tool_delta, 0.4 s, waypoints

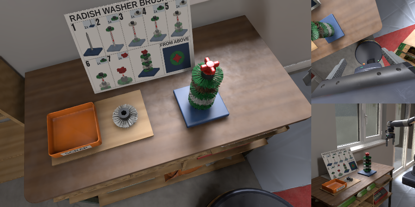R 363 394 263, 0 100 0, 99 0 14, 110. Base. Camera 718, -6 88 46, 100 6 0

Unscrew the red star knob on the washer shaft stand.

R500499500500500500500 B512580499
